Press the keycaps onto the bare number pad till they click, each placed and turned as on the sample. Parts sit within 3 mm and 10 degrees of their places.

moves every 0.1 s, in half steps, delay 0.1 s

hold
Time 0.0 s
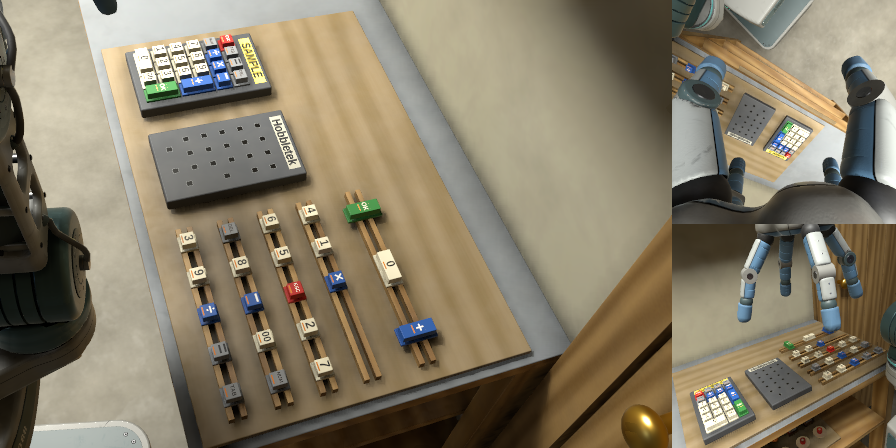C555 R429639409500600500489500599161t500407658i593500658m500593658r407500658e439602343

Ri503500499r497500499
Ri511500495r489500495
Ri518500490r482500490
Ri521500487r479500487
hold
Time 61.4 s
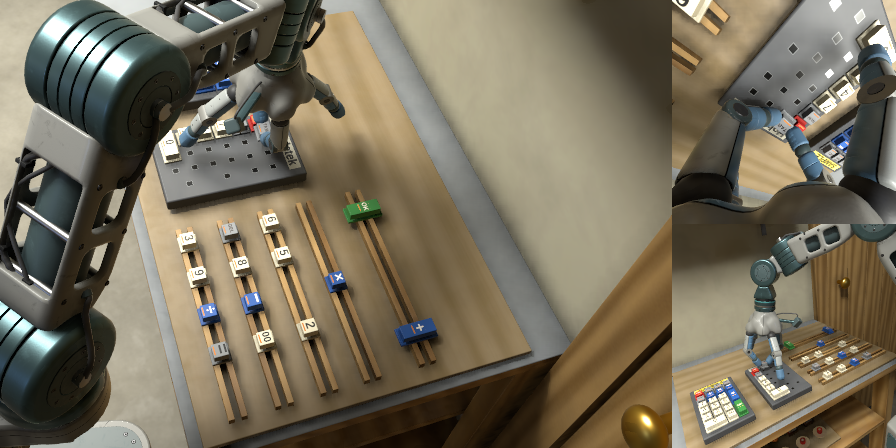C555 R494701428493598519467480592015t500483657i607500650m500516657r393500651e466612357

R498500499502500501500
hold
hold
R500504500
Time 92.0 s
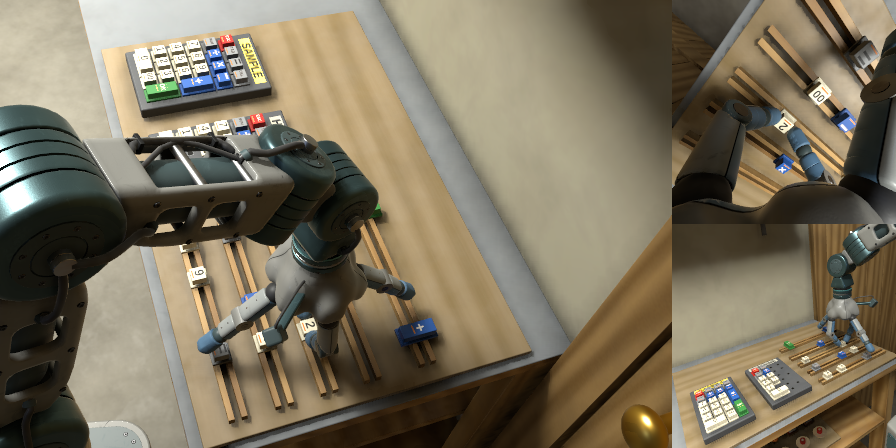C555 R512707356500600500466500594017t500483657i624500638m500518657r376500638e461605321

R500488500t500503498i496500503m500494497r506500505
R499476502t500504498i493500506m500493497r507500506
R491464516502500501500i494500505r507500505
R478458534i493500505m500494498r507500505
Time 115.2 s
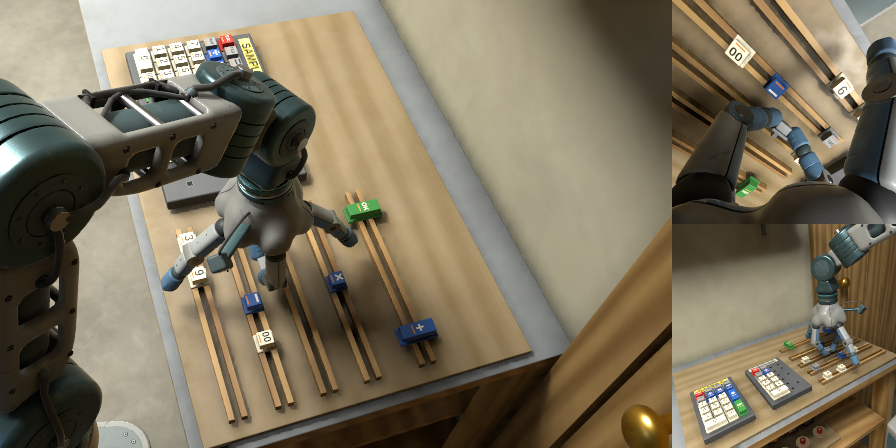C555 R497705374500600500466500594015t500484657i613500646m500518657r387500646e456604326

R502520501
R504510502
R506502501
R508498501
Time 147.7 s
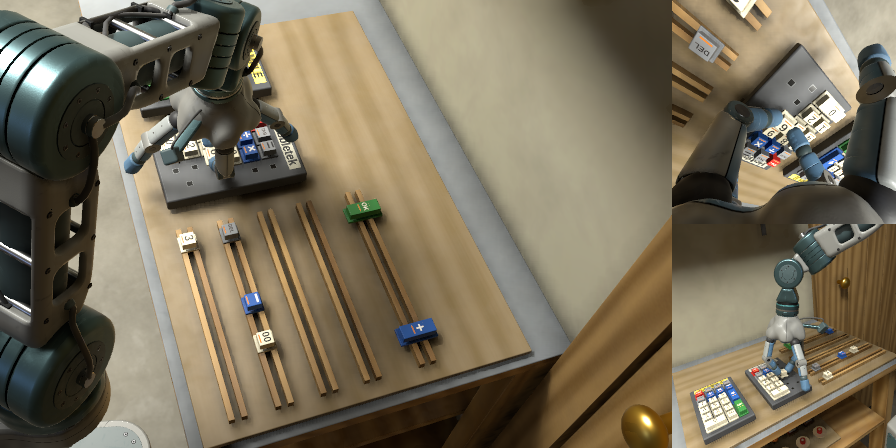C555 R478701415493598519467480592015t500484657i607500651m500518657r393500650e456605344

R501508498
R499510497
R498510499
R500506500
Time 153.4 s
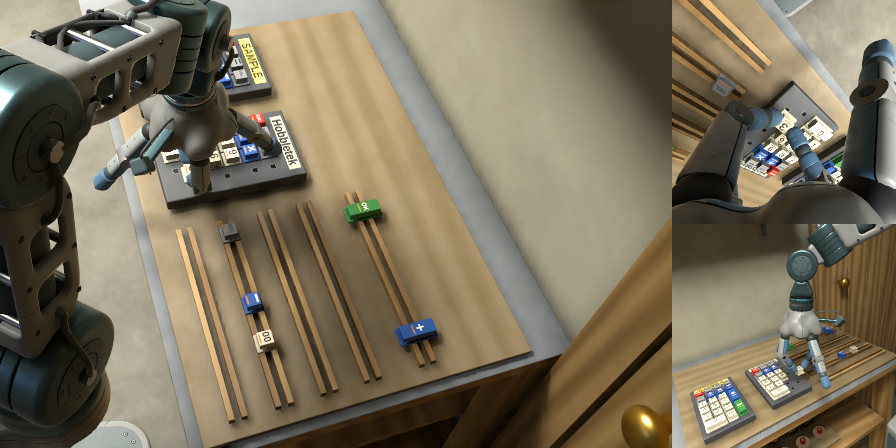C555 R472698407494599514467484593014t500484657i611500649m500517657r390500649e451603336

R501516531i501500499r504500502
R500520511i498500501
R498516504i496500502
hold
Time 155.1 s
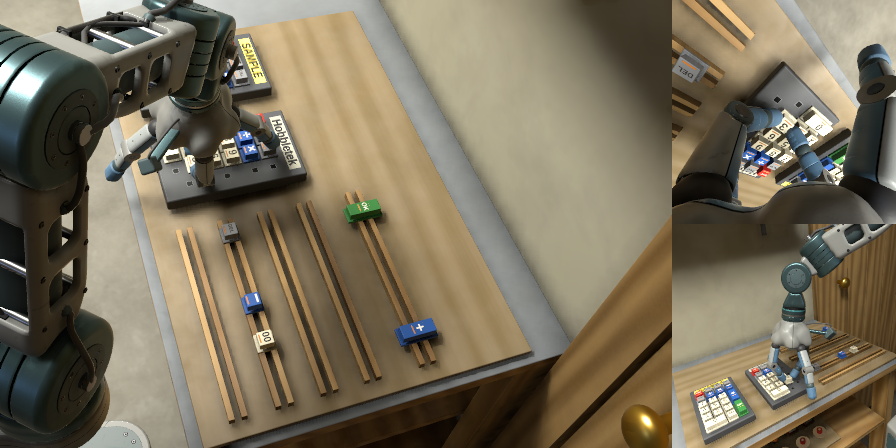C555 R472703413493598520467479592014t500484657i607500651m500517657r393500651e454605341

Rt500502500m500497499
Rt500500501m500499500
Rt500498500m500502500
Rt500496499m500504500
Rt500492499i505500497m500507499r495500497
Ri510500494m500506500r490500493
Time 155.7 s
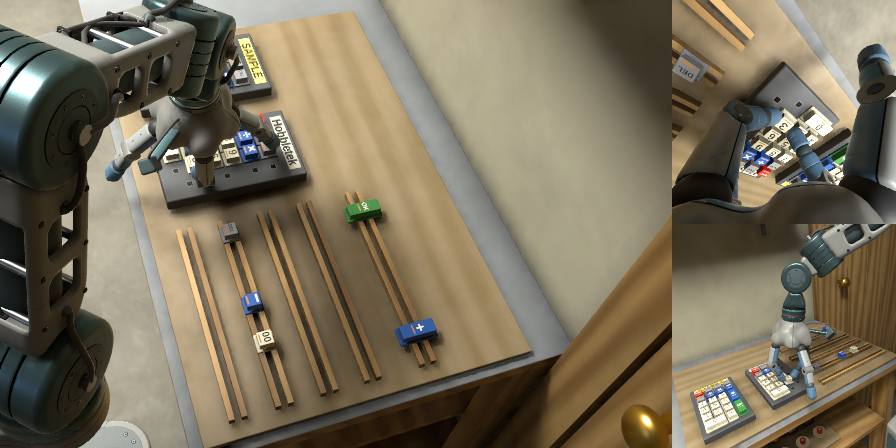C555 R472703413493598520467479592018t500482657i607500651m500519658r393500651e454605341

Rt500496500i513500491r487500491
Ri511500492r489500492
R501498498i508500494
R500494496497500501500i505500496r495500496
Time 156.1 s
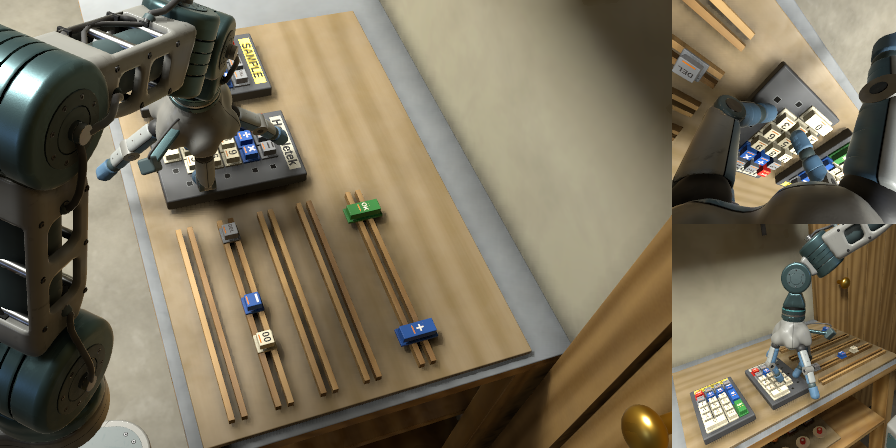C555 R472703413493598520467479592030t500475657i619500643m500524657r381500643e454605341

R503492488494500499500
R508494477490500498500r498500498
R509502475491500496500i501500499
R504514486
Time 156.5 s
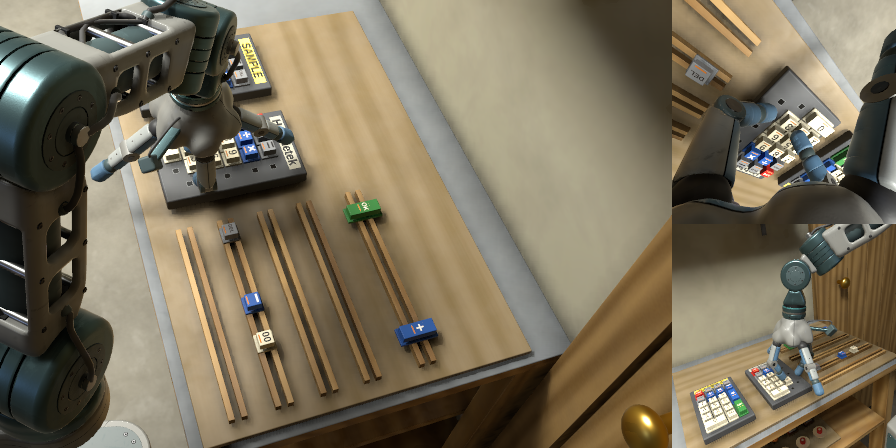C555 R473702410494599516467483593030t500475657i623500639m500525657r376500638e454604340

R500520496
R501524498
R502526496
R502524496m500502502
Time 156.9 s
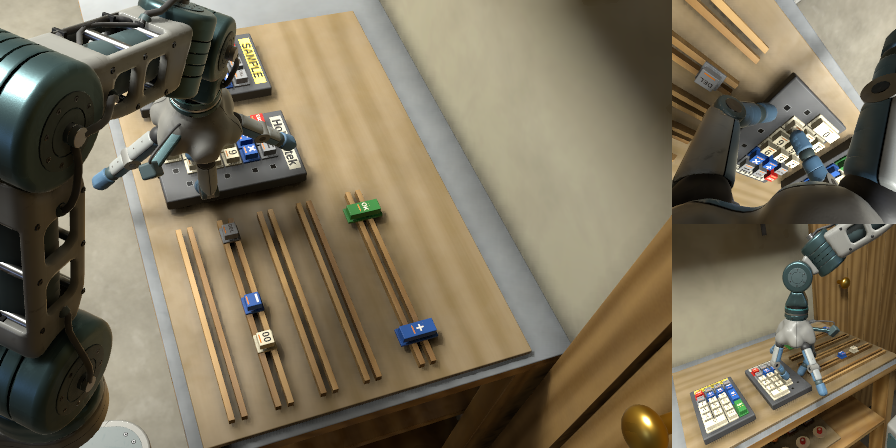C555 R473703409495599516466484593029t500475657i624500638m500523656r376500638e454604340

R502512495m500503503
R502490495m500503504
R506480487m500503504
R512480473495500498500m500501502
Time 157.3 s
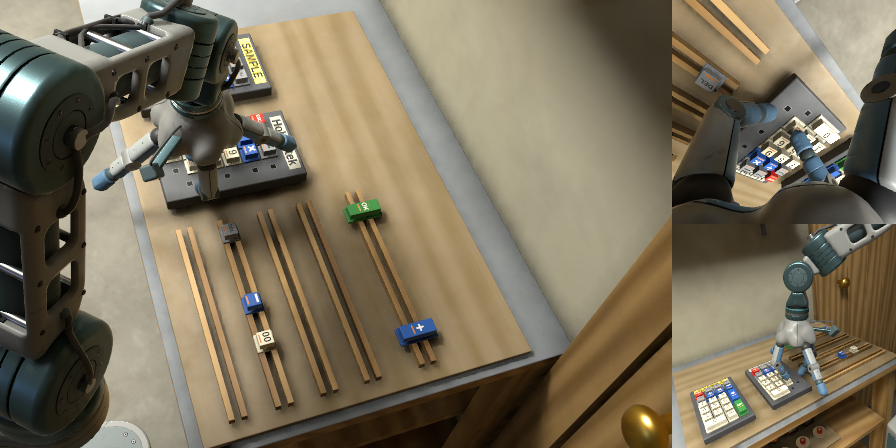C555 R474703409495599515466484593031t500475657i624500638m500525657r376500638e454604340

R523486444495500498500m500499499
R535492417492500499500
R542496401492500499500
R544498397492500499500
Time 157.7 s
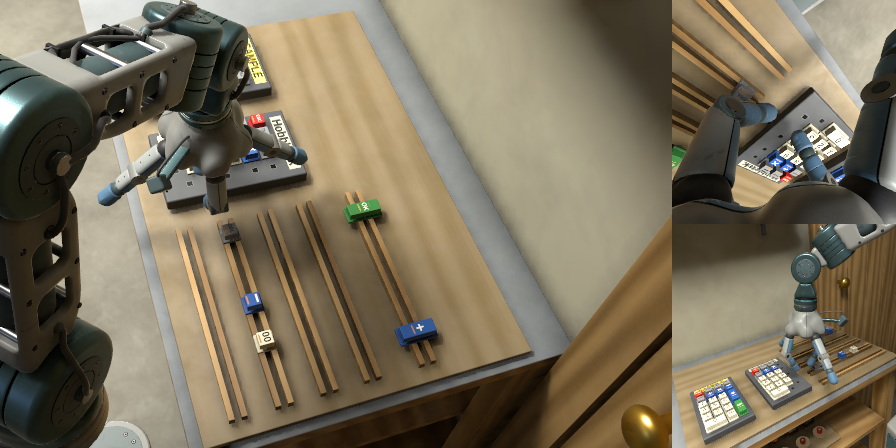C555 R478700398496599511466488593031t500475657i624500638m500525658r376500638e453603332

R544500397493500497500
R544500397491500496500
R545500395490500498500
R545500395490500498500
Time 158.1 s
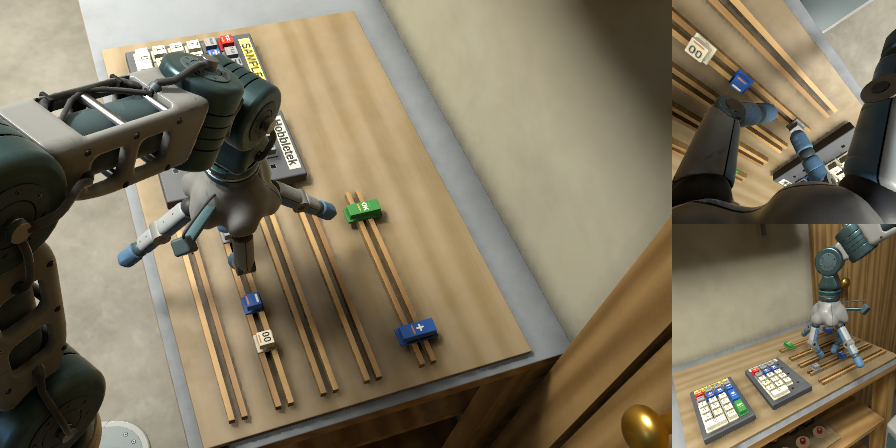C555 R488700376498600506466493594030t500475657i624500638m500525657r376500638e451602320

R540506406493500497500
R532514422493502497500
R523518443
R516516463
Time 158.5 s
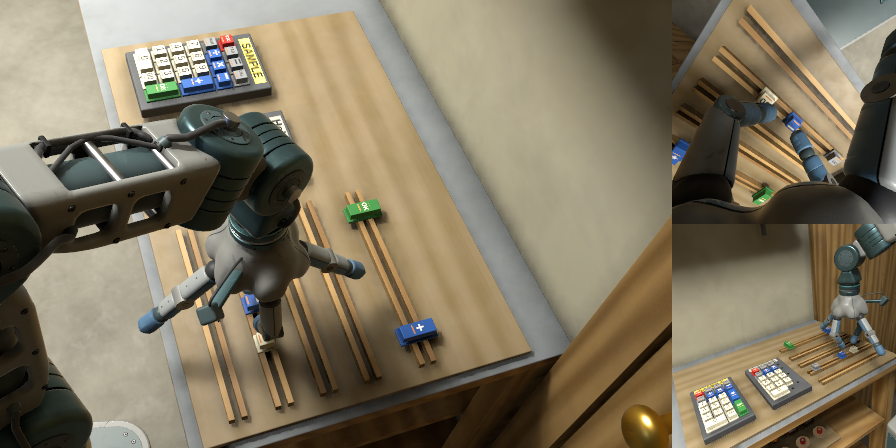C555 R497701356500600501466499594030t500475657i624500638m500525657r376500638e449602313

R509510480
R503506493
hold
hold
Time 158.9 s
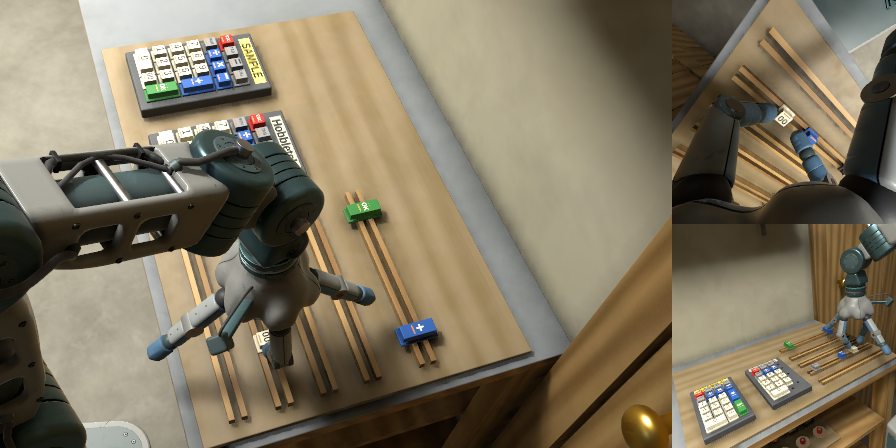C555 R499703351500600500466500594030t500475657i624500638m500525657r376500638e450602312

hold
R500510500t500509500m500495500
R500520500
R500520500t500504500m500495500
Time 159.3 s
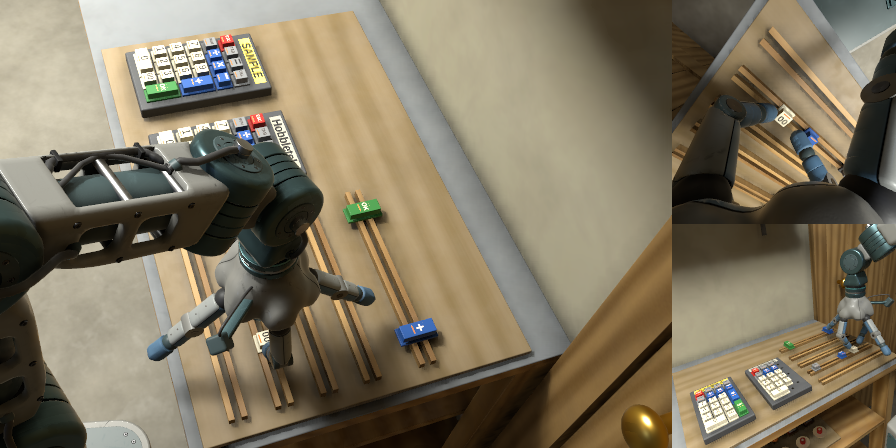C555 R499704351500600500466500594028t500477657i624500638m500524657r376500638e450602312

R502514501t500503500m500495500
Rt500501500m500499500
R500500500t500504499i499500501m500495498r501500501
R500488500t500504498i496500504m500495497r505500504
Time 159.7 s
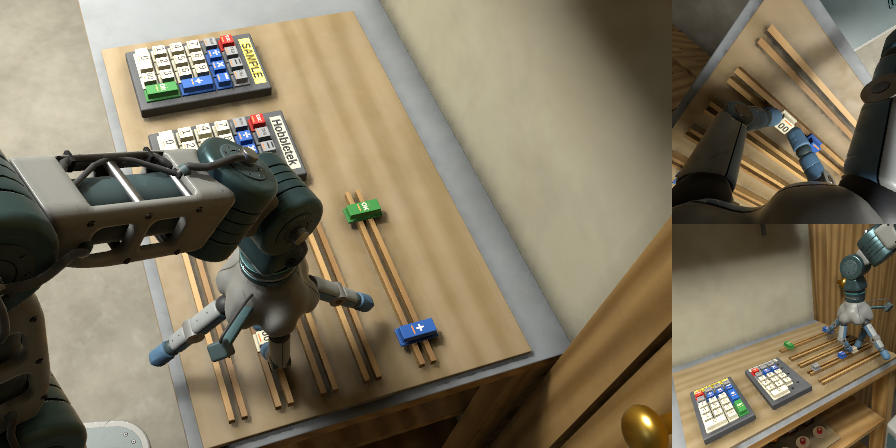C555 R499707351500600500466500594016t500484657i624500638m500519658r376500638e452603314

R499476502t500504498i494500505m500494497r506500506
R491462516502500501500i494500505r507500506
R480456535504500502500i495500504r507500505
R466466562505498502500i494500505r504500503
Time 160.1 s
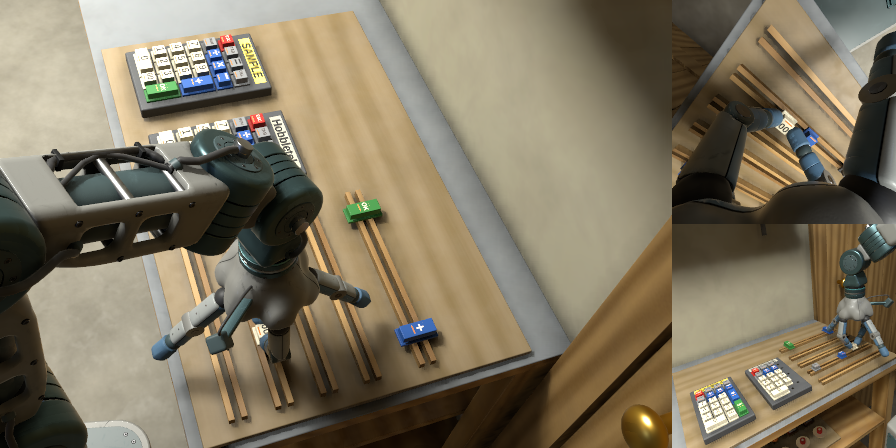C555 R499703352500600501467499594014t500485657i618500643m500518657r382500643e450602312

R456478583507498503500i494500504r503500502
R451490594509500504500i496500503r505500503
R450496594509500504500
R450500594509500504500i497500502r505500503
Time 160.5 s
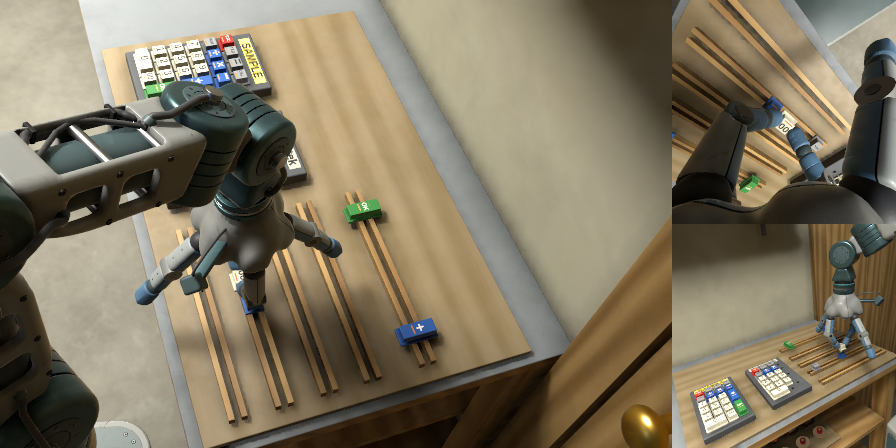C555 R490697368498600505466494594014t500485657i612500648m500518657r387500647e448602315

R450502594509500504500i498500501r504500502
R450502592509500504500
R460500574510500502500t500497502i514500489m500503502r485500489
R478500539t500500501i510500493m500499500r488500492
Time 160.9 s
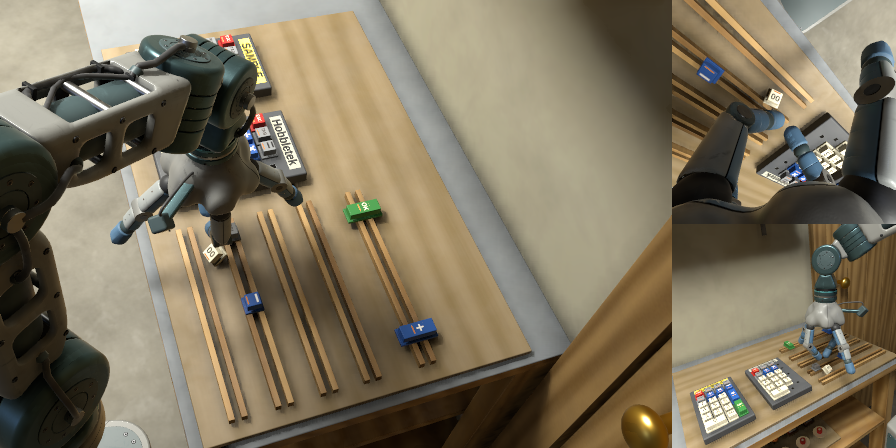C555 R479698388496599511467488594007t500488655i610500649m500513655r393500650e450602324

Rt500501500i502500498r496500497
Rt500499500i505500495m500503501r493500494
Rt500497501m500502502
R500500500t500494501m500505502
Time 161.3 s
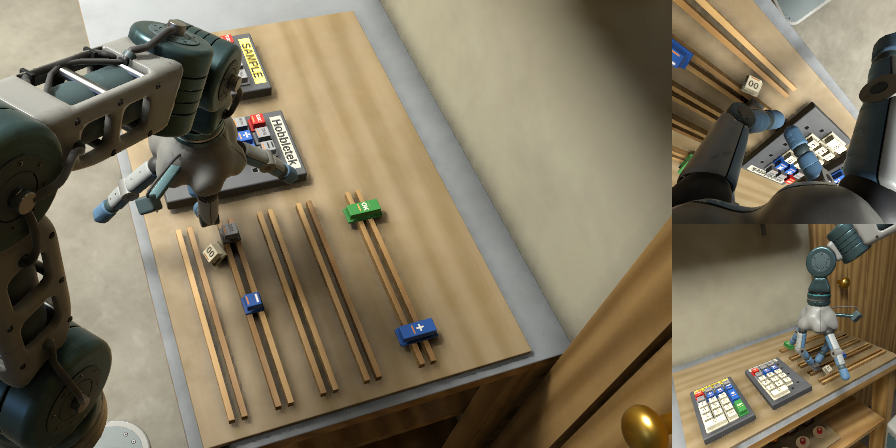C555 R476698393496599514467485593008t500487656i618500643m500514655r382500643e450602325

R502498496498498499500t500490501m500509501
R505494489496492498500
R507492479493486497500
R511494470489480495500
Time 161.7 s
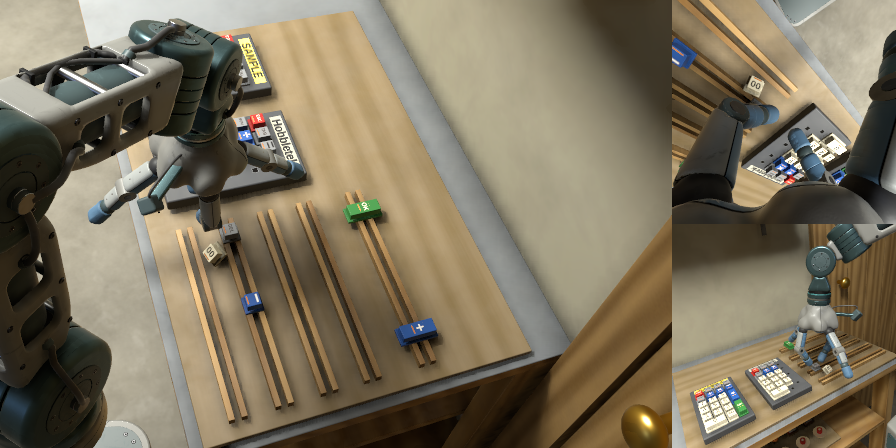C555 R476697392496599513464487593026t500477658i624500638m500522657r376500638e449602325

R513498466489478495500
R515500467489476495500
R512510468489480495500
R511522476489484495500
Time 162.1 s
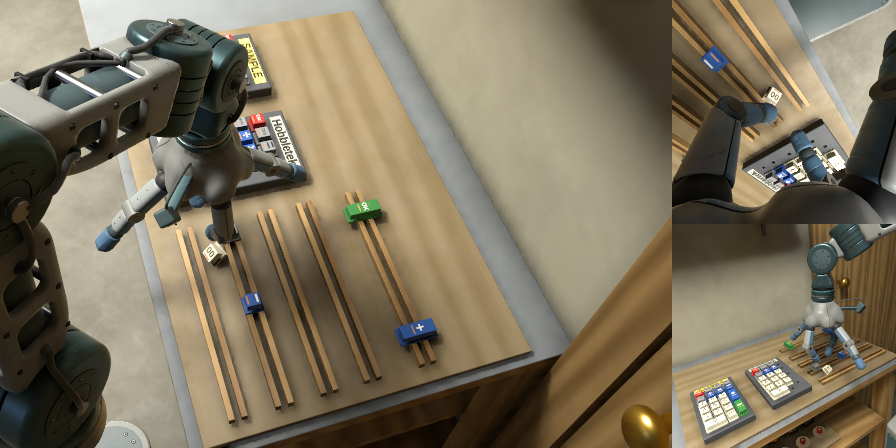C555 R479696385498600505450494586029t500476658i624500638m500524657r376500638e449602324

R507532485493490497500
R502532495
R499522497
hold
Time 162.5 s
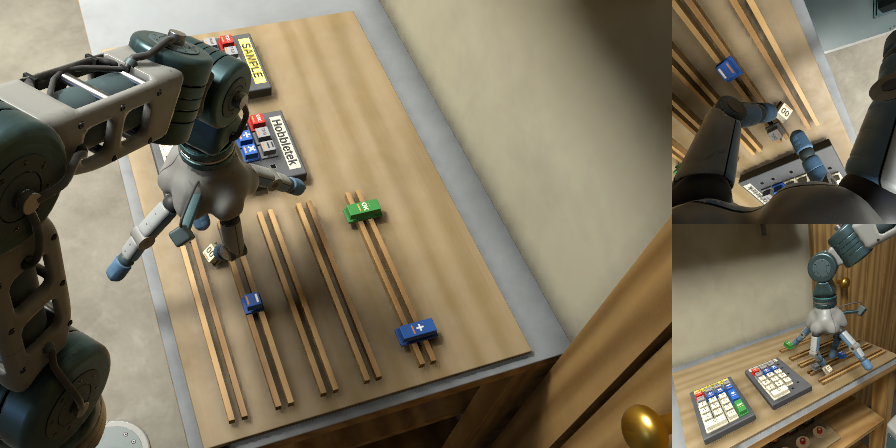C555 R481702381500600500443500582030t500476658i624500638m500524657r376500638e450602326

R500502500
hold
hold
R502514501
R502526501500498500500
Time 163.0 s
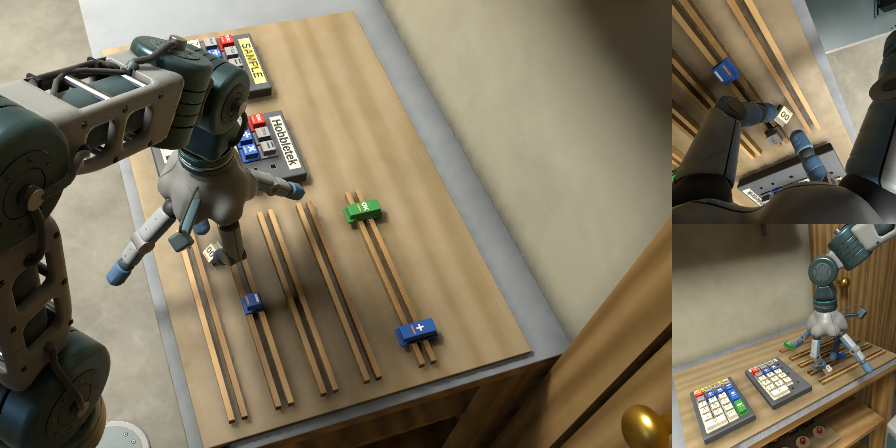C555 R481703381500600500443500582030t500476658i624500638m500524657r376500638e450602326

R500526500
R501518498
R501512498
R500508500
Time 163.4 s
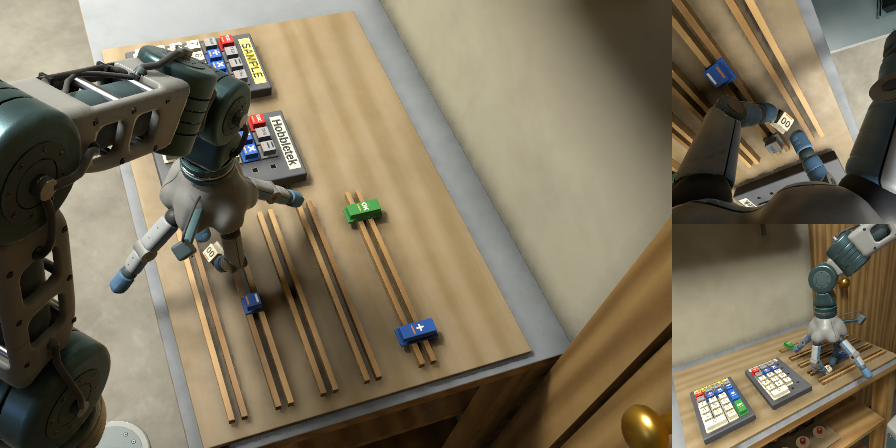C555 R481708381500600500442500582030t500476658i624500638m500524657r376500638e452603329

hold
hold
R500500500
hold
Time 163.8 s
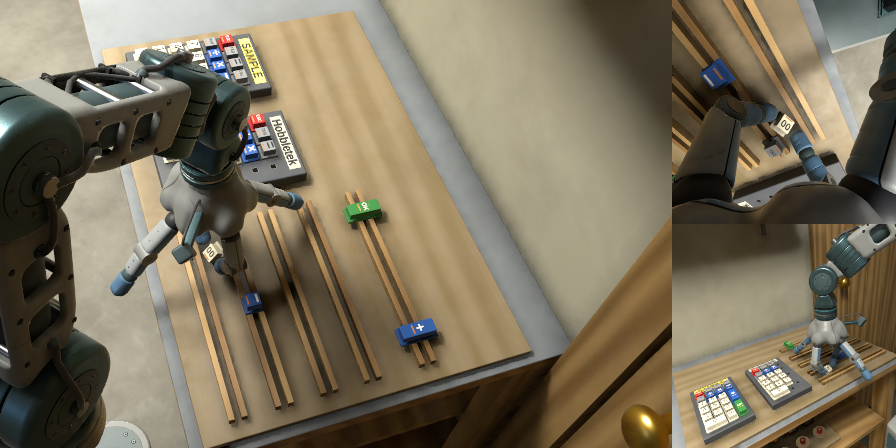C555 R481709381500600500443500582030t500476658i624500638m500524657r376500638e452603329

hold
Rt500506500m500490500
hold
Rt500506500m500495500
Rm500499500
Rt500503498i499500501m500496498r502500502
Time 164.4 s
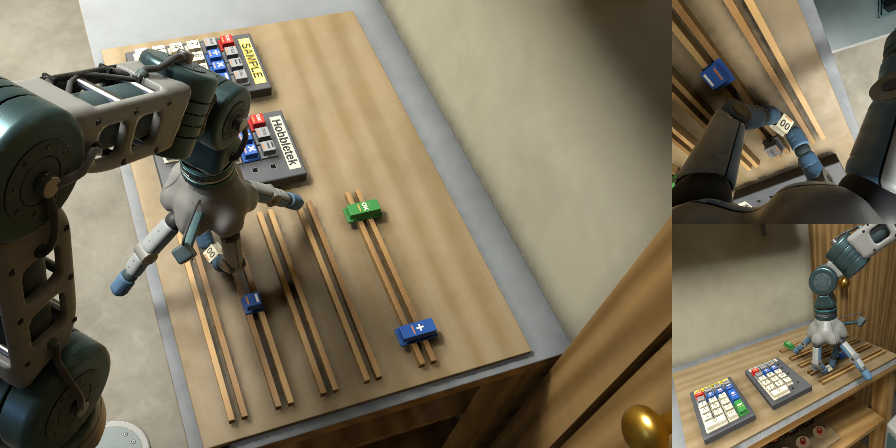C555 R481709381500600500443500582017t500481658i624500638m500517658r376500638e452603329

Ri498500502r504500504
Rt500502499i497500503m500494498r505500504
Ri496500503
Ri495500504r503500503
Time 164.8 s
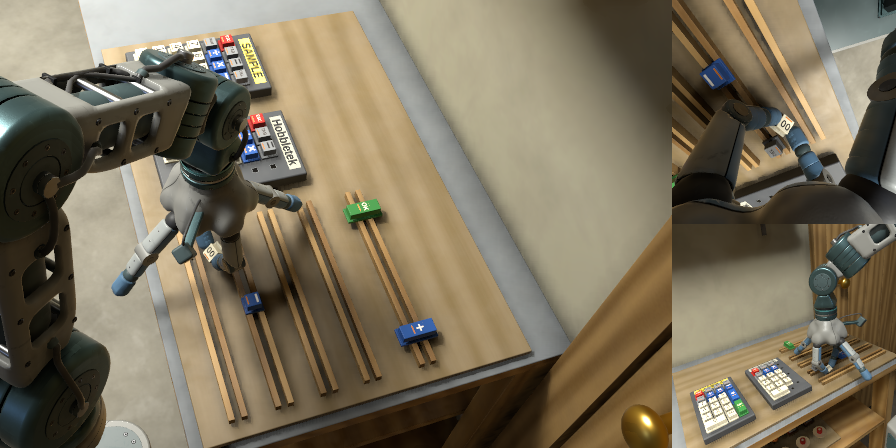C555 R481709381500600500443500582015t500482657i622500640m500516657r379500641e452603329

Rt500503499i495500504m500496498r506500504
R500496500
R500488500
R500474500i497500502r501500501
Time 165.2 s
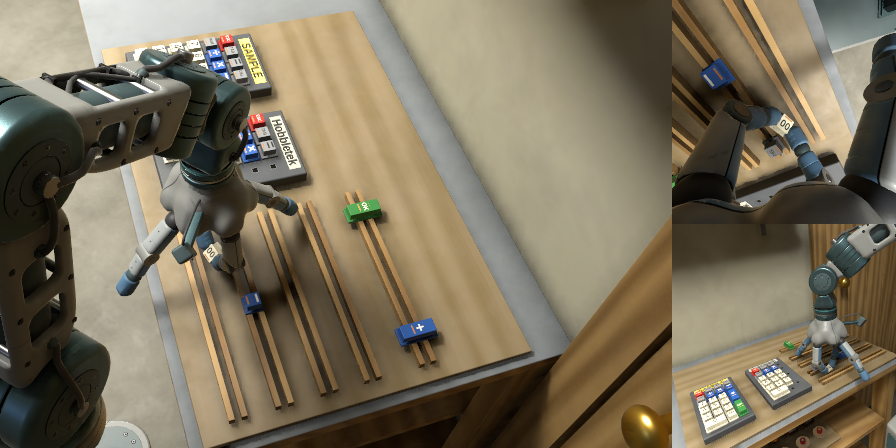C555 R481709381500600500443500582015t500482658i617500644m500516657r385500646e452603329

R500456500
R506454496500504500500
R519470491500510500500
R540486485500518500500
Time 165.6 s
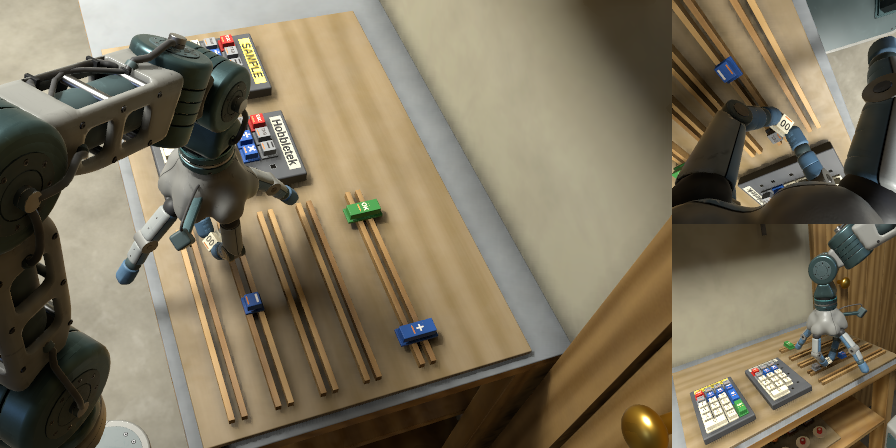C555 R481701381500600500443500582015t500482658i614500646m500516657r386500646e450602325

R556492477500528500500
R562496475500530500500
R554504478500526500500
R537514486498518499500
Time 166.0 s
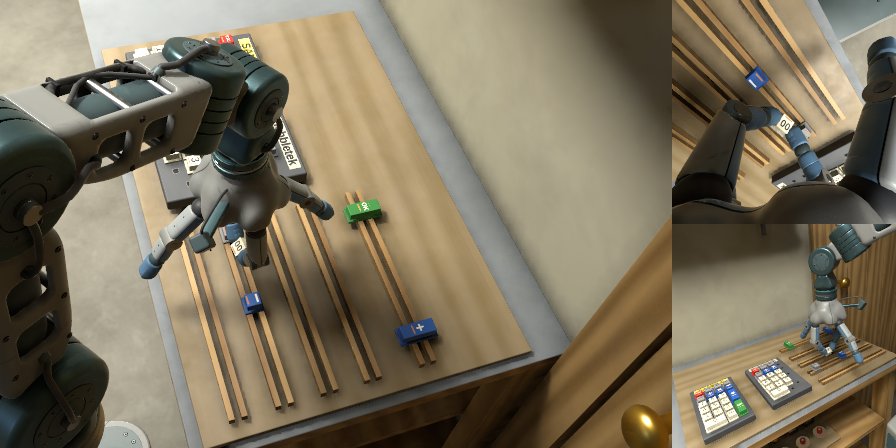C555 R492699377500600500458500591015t500482658i614500646m500516657r386500646e452603325

R518524493
R505524498
hold
hold
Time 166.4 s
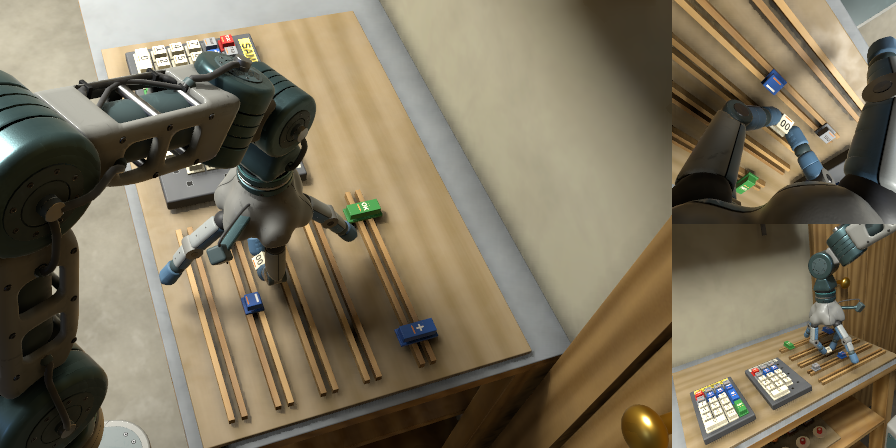C555 R497703375500600500466500594015t500482658i614500646m500516657r386500646e455603327

hold
R504512502
R507524503
R505526502
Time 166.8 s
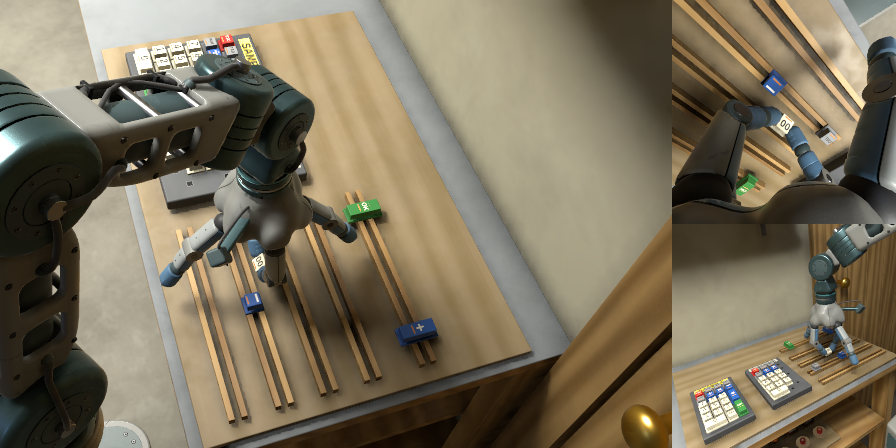C555 R497704375500600500466500594015t500482658i614500646m500516657r386500646e456603328

R502520501
R504510502
R508502501
R510496502
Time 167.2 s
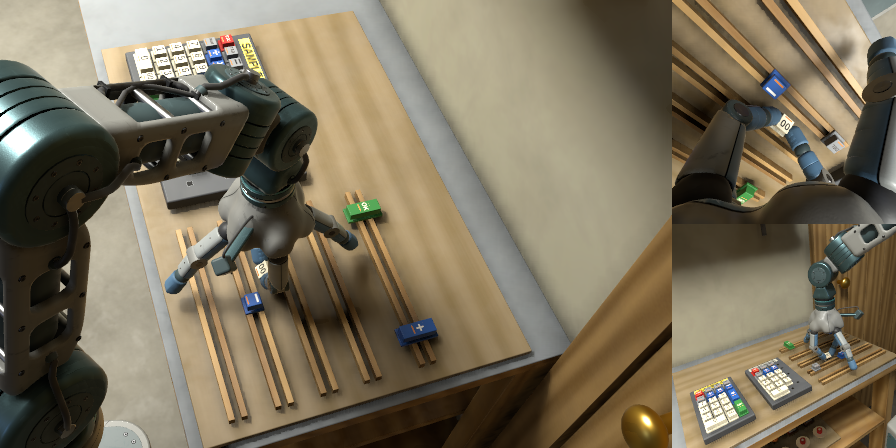C555 R498709376500600500466500594015t500482658i614500646m500516657r386500646e458604330

R509496504
R509496504
R509498504
R510498502
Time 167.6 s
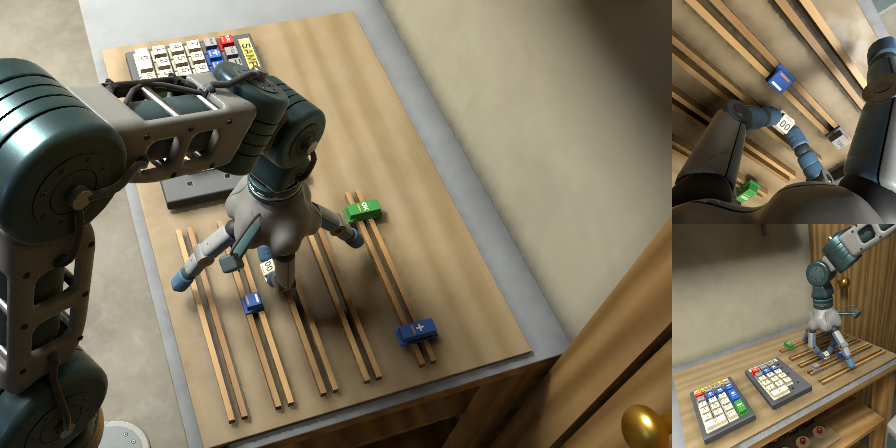C555 R500708376500600500466500594015t500482658i614500646m500516657r386500646e459605331

R510500502
R505500502
hold
R500494500
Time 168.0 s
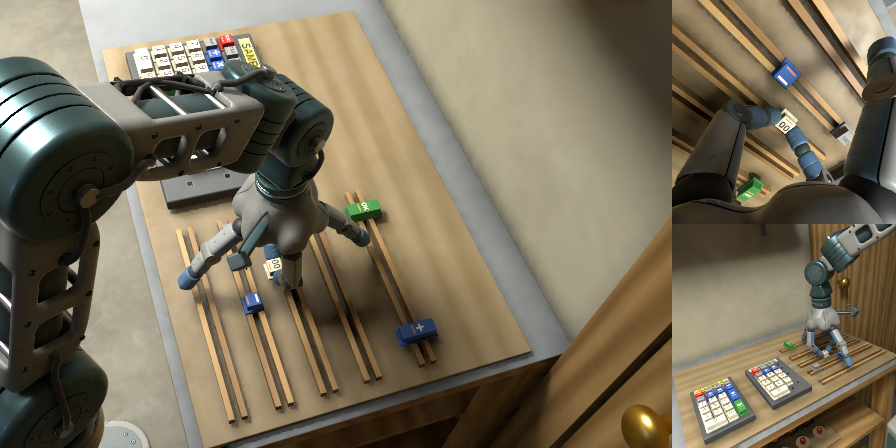C555 R501708377500600500466500594015t500482658i614500646m500516657r386500646e460605332

R502490501
R514482504
R523480508
R519486506
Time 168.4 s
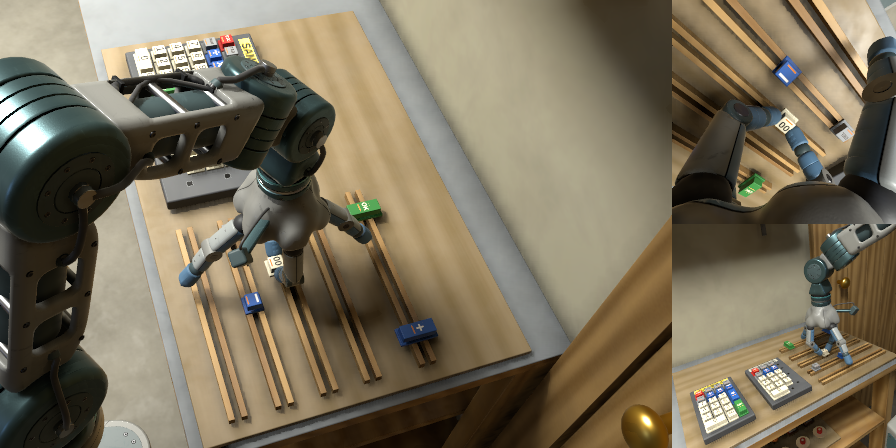C555 R502706377500600500466500594015t500482658i614500646m500516657r386500646e460605332

hold
hold
hold
R498506499
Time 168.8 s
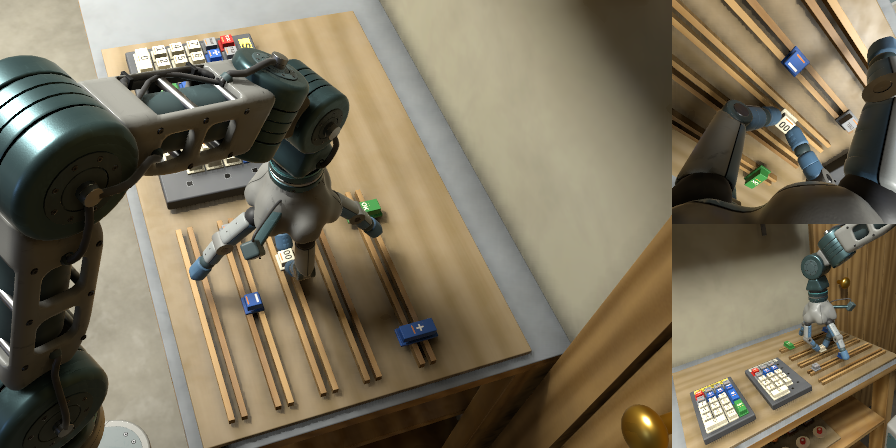C555 R505704378500600500466500594015t500482658i614500646m500516657r386500646e461605332

R498512499
R498514499502502501500
R500512500
R500510500
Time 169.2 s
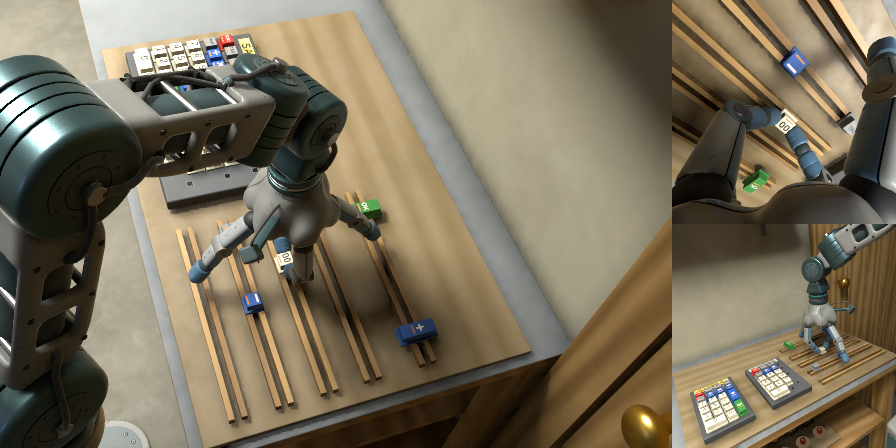C555 R505706378500600500466500594015t500482658i614500646m500516657r386500646e461605333

R500510500
R500508500
R500506500
hold
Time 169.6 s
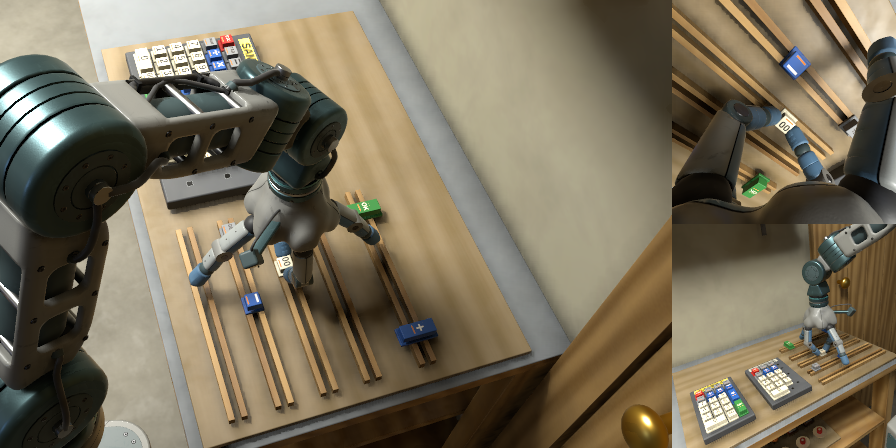C555 R505708378500600500466500594015t500482658i614500646m500516657r386500646e462606333

hold
hold
Rt500501499m500498499
Rt500501500m500500501
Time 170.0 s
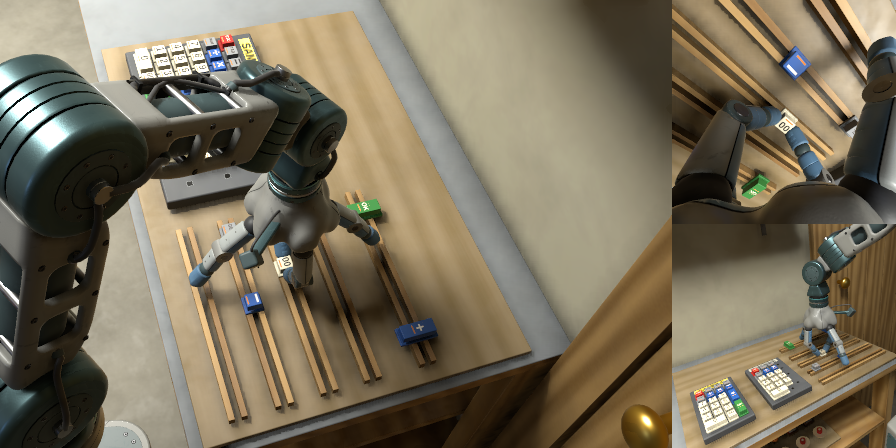C555 R505708378500600500466500594015t500482658i614500646m500516657r386500646e462606333

Rt500498500m500502500
Rt500496500m500504500
Rt500492500i503500498m500508499r497500498
Rt500495500i506500496r494500495
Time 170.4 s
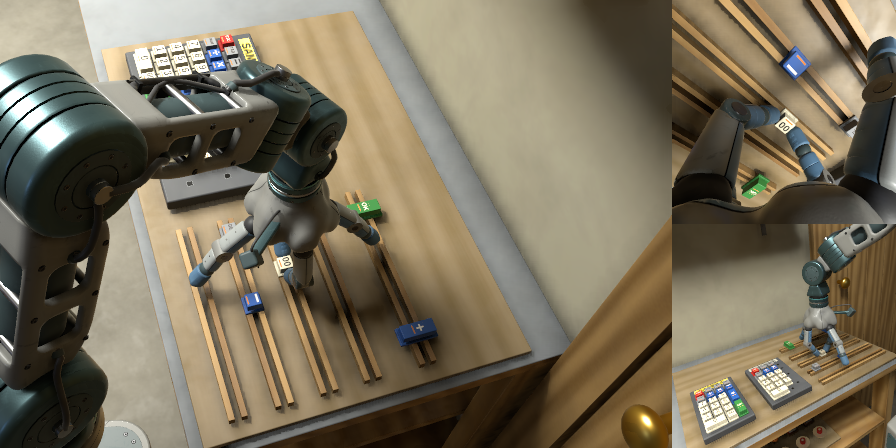C555 R505708378500600500466500594021t500479658i614500646m500519658r386500646e462606333

Ri507500495r493500494
Ri507500495r493500494
hold
Ri503500497
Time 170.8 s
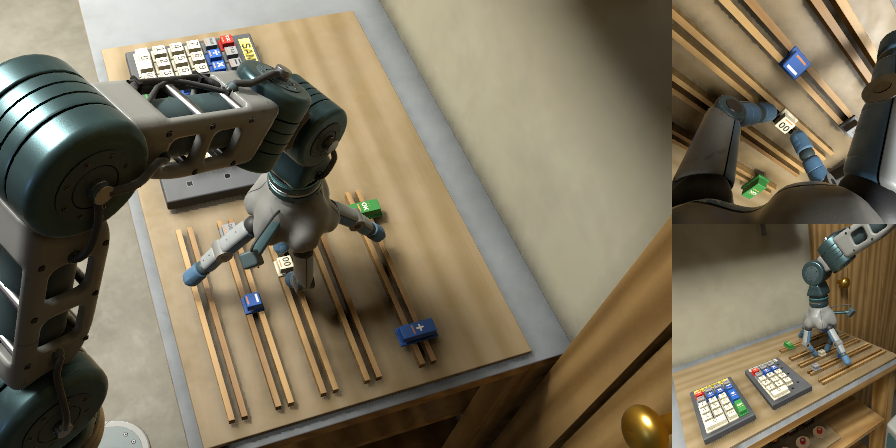C555 R505708378500600500466500594031t500475658i622500640m500525657r378500640e462606333

R500494500
R500484500r499500499
R498478499
R496478498
